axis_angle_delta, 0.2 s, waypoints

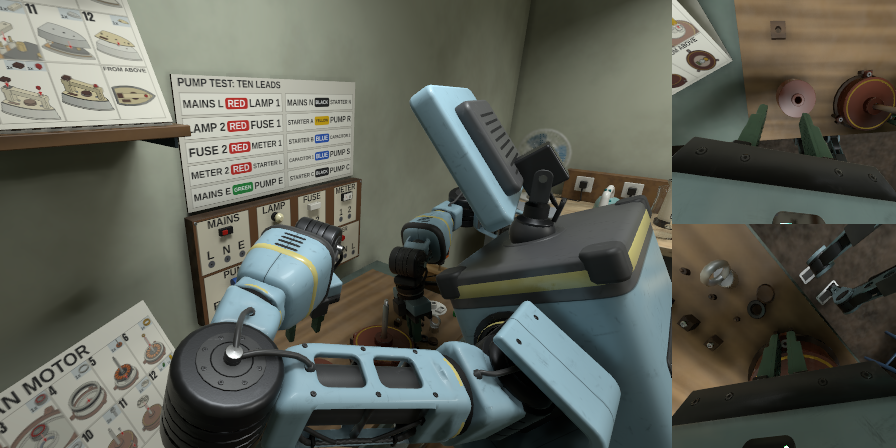R 357 -76 66, -13 -11 -99, -87 49 6, 10. L 422 252 220, 24 -7 -97, -26 -97 0, 45. Base. Camera -31 664 651, 63 -70 -33, -74 -67 1

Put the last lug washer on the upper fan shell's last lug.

right position: 0.0 0.0 -0.8; rotation: 0.72 -0.51 -0.47 0.1; gripper: 0.0
